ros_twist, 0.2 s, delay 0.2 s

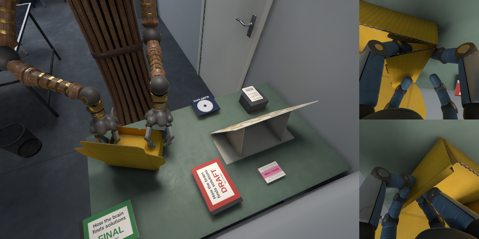R 621 -188 46, 34 -2 -94, 64 74 22, 8, tips 0 -22 172, -3 3 177, -14 5 170, -17 -17 171. L 710 33 81, 37 -25 -90, -42 81 -40, 67, tips 0 41 177, 43 12 177, -10 -46 175, -48 0 179. Base. Camera 1152 -18 849, -55 21 -81, 38 92 -2

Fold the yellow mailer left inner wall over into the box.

right_twist: {linear: {x: 0.002, y: -0.002, z: -0.002}, angular: {x: 0.00, y: 0.00, z: 0.00}}
right_gripper: {position: 0.000}
right_thumb: {thumb_x: 0.000, thumb_y: 0.000, thumb_z: 0.000}
right_index: {index_x: 0.000, index_y: 0.000, index_z: 0.000}
right_middle: {middle_x: 0.000, middle_y: 0.000, middle_z: 0.000}
right_ring: {ring_x: 0.000, ring_y: 0.000, ring_z: 0.000}
left_twist: {linear: {x: 0.002, y: -0.001, z: -0.001}, angular: {x: 0.01, y: -0.01, z: 0.02}}
left_gripper: {position: 0.081}
left_thumb: {thumb_x: 0.000, thumb_y: 0.013, thumb_z: 0.002}
left_index: {index_x: 0.002, index_y: -0.008, index_z: 0.001}
left_middle: {middle_x: 0.012, middle_y: -0.007, middle_z: 0.006}
left_ring: {ring_x: 0.000, ring_y: 0.000, ring_z: 0.000}
cmd_vel: {linear: {x: 0.000, y: 0.000}, angular: {z: 0.00}}
